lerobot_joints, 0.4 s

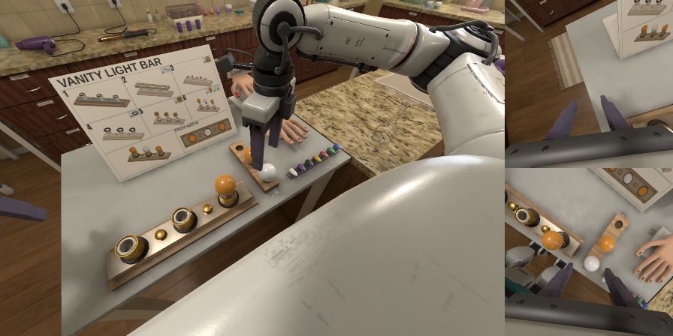R joints 92 57 -78 121 -82 101 37, 375 -231 1005, 0 0 -100, 48 -88 0, 77. L joints 84 58 -75 114 -107 92 43, 500 278 990, 33 7 -94, -17 -98 -14, 57. Torso joints 369. Base. Head -32 52. Camera 134 -40 1332, 53 -33 -78, -53 -85 0
{"right_j1.pos": 92.1, "right_j2.pos": 57.0, "right_j3.pos": -78.4, "right_j4.pos": 121.4, "right_j5.pos": -81.7, "right_j6.pos": 100.7, "right_j7.pos": 36.5, "right_grip.pos": 60, "left_j1.pos": 84.2, "left_j2.pos": 57.7, "left_j3.pos": -75.4, "left_j4.pos": 113.9, "left_j5.pos": -107.4, "left_j6.pos": 92.3, "left_j7.pos": 42.6, "left_grip.pos": 45, "t1.pos": 369.2, "forward.pos": 0.0, "left.pos": 0.0, "turn_left.pos": 0.0, "pan.pos": -32.1, "tilt.pos": 51.6}

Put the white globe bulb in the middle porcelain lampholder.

{"right_j1.pos": 89.2, "right_j2.pos": 59.2, "right_j3.pos": -78.7, "right_j4.pos": 122.1, "right_j5.pos": -84.4, "right_j6.pos": 99.2, "right_j7.pos": 19.9, "right_grip.pos": 60, "left_j1.pos": 84.2, "left_j2.pos": 57.7, "left_j3.pos": -75.5, "left_j4.pos": 113.9, "left_j5.pos": -107.4, "left_j6.pos": 92.3, "left_j7.pos": 42.6, "left_grip.pos": 45, "t1.pos": 369.2, "forward.pos": -0.1, "left.pos": 0.0, "turn_left.pos": 0.0, "pan.pos": -32.1, "tilt.pos": 51.6}
